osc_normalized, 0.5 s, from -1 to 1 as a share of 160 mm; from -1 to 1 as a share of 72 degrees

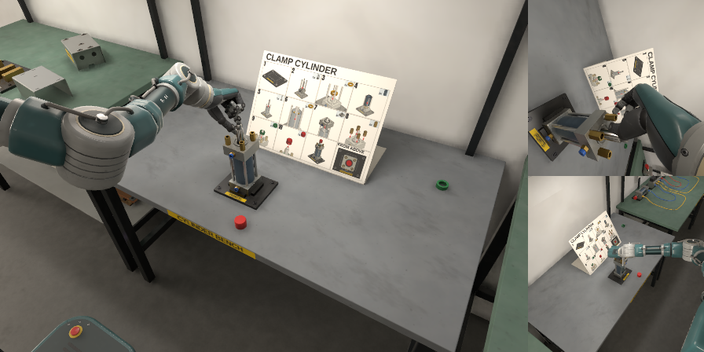R 637 -362 197, 16 -48 -86, 95 31 0, 7, tips 15 31 124, 15 62 125, 7 44 66, -10 41 57, -22 39 53. Base. Camera -12 -885 771, 61 42 -67, 52 -85 -6

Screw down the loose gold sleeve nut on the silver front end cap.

[-0.003, -0.008, 0.001, 0.000, 0.002, -0.044, 0.99, 0.002, 0.045, 0.001, 0.010, -0.037, 0.007, -0.006, 0.000, 0.054, 0.001, -0.001, 0.057, 0.004, 0.000, 0.043, 0.000, 0.000, 0.000]
